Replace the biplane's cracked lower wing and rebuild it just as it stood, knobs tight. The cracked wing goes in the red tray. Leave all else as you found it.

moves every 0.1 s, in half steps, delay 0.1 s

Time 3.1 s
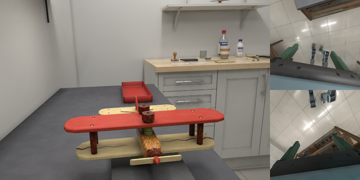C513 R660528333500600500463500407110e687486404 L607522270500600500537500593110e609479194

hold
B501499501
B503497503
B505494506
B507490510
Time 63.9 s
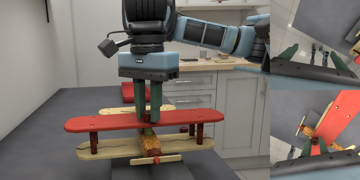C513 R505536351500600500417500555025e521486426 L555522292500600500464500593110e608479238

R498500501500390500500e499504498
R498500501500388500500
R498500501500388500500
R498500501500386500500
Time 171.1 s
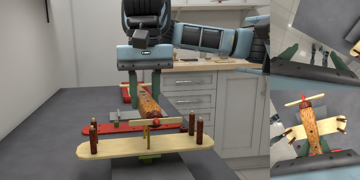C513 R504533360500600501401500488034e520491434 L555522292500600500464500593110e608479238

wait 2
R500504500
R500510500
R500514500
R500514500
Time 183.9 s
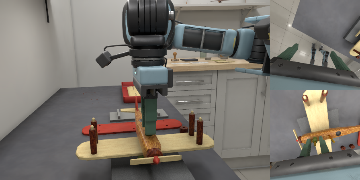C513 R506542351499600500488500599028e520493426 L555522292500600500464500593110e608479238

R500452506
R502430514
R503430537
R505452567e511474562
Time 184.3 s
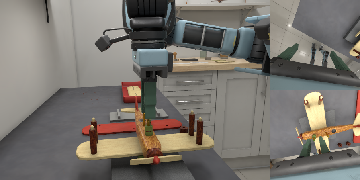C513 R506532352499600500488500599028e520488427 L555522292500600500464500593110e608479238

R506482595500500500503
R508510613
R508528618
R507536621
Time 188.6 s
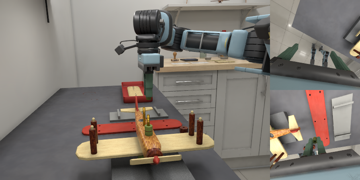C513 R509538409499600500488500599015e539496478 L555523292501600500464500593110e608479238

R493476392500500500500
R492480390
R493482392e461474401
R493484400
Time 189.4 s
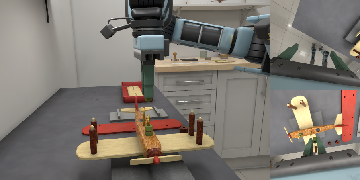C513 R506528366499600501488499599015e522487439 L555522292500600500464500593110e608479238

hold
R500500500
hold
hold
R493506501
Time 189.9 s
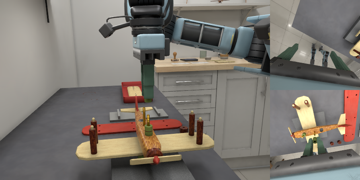C513 R506528363499600500488500599015e522487437 L555522292500600500464500593110e608479238

R486510499
R489514499
R494516500
R497516500
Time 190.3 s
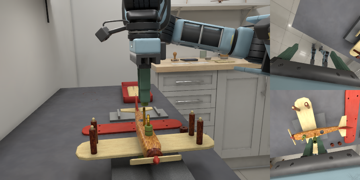C513 R504530363499600500488500599015e522488436 L555522292500600500464500593110e608479238

R500514500
R500508500
hold
R500500500
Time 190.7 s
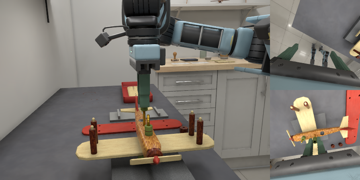C513 R504533363499600500488500599015e521489437 L555522292500600500464500593110e608479238

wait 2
R500506500
R500512500
R500514500
R500514500
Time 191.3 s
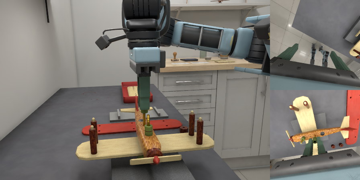C513 R504534363499600500488500599015e521490437 L555522292500600500464500593110e608479238

hold
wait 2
R498506501
R498502501
R497502503
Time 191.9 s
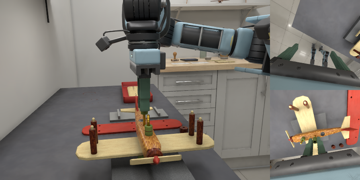C513 R504535363499600500488500599015e521491437 L555522292500600500464500593110e608479238

hold
R500502500
R502504499
hold
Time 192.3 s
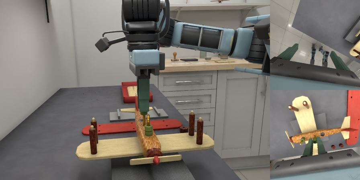C513 R504535363499600500488500599015e521491437 L555522292500600500464500593110e608479238

hold
hold
R500516500
R500532500
R500532500
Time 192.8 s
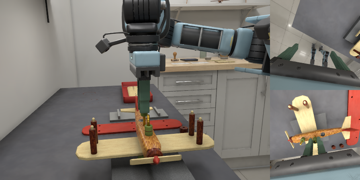C513 R504537363499600500488500599015e521491437 L555522292500600500464500593110e608479238

R500520500
R500510500
hold
hold
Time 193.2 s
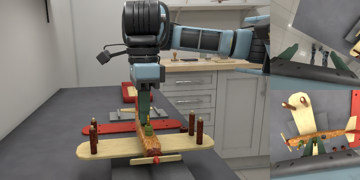C513 R504542363499600500488500599015e521494437 L555522292500600500464500593110e608479238

hold
hold
R500502500
hold
hold
R500502500500500500513
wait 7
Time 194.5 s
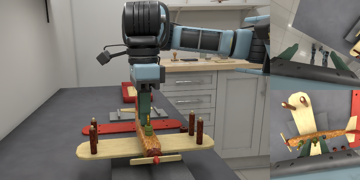C513 R504542363499600500488500599028e521494437 L555522292500600500464500593110e608479238

R500490500
R500476500
R500456500e503474495
R500438500e505466493
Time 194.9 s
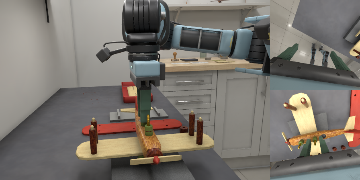C513 R504540363499600500488500599028e521493437 L555522292500600500464500593110e608479238

R499440514e507468505
R496460538
R491480569500500500540
R488492596500500500540
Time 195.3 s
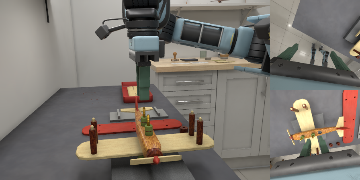C513 R504529365499600500488500599028e522487440 L555522292500600500464500593110e608479238

R484496612502500499540
R483496621502500499539
R483496621
R485498619
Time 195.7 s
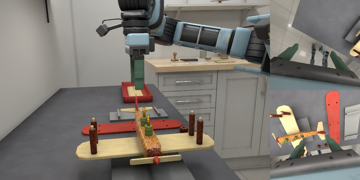C513 R500527391499600500488499599080e528490459 L555522292500600500464500593110e608479238

R485508611e547514575
R488526593
R491554563
R495588531
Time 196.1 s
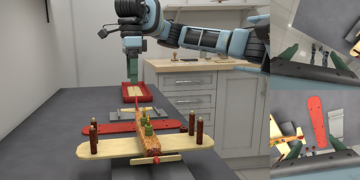C513 R497529414499600500488500599090e538494476 L555522292500600500464500593110e608479238

R498608510
R498610501
R500590500
R500562500e501512502
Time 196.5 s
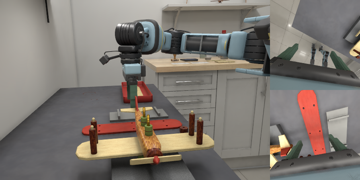C513 R497550419500600501488499599090e541502480 L555522292500600500464500593110e608479238

R500536500e500502500
hold
hold
hold
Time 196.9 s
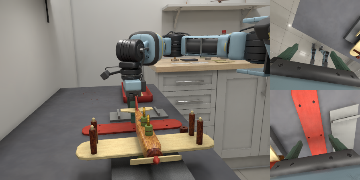C513 R497560419500600501488499599090e541503481 L555523292501600500464500593110e608479238

R500500500499500498500
hold
hold
R502520499
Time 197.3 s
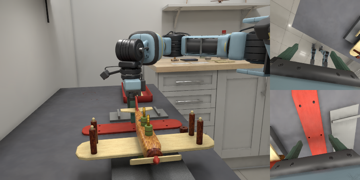C513 R497560419500600500488500599090e541503481 L555522292500600500464500593110e608479238

R502540499
R500546500
R500540500
R500522500
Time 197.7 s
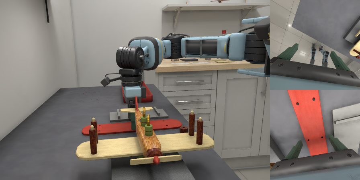C513 R497566419500600500488500599090e541505480 L555522292500600500464500593110e608479238

hold
R500500500
R500500500500500500479
hold
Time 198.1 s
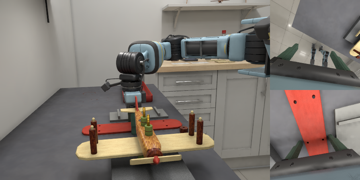C513 R497569419500600500488500599090e541506480 L555522292500600500464500593110e608479238

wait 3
R500500500500500500494
hold
hold
R500484500
R500464500
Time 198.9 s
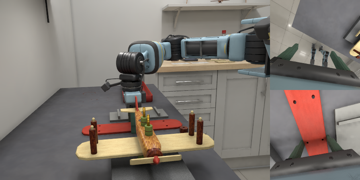C513 R497569419500600500488500599074e541506480 L555522292500600500464500593110e608479238

R500438500
R501414502
R500394497
R502384490e494460490 Le498500501
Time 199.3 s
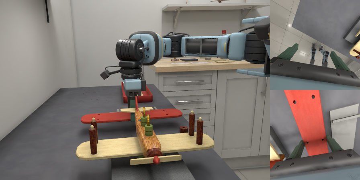C513 R497559419500600500488500599074e541503481 L555522292500600500464500593110e608479238

R508384472
R513394448
R521424421
R527452400
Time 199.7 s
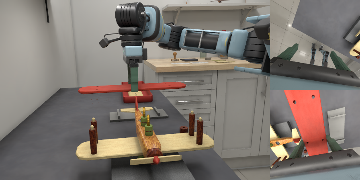C513 R498532412500600500488500599074e538495476 L555522292500600500464500593110e608479238

R529478387e458470425
R528494386
R524504402
R521510426
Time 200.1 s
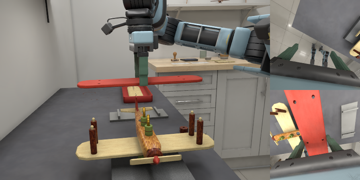C513 R504525389500600501488499599074e528488459 L555522292500600500464500593110e608479238

R511520458
R504526483
R500518494
hold
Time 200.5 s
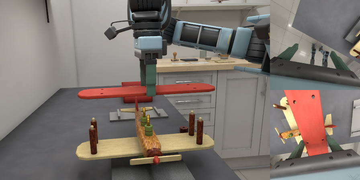C513 R507529378500600500488500599074e525489451 L555522292500600500464500593110e608479238

R500500500
hold
hold
hold
R498498483
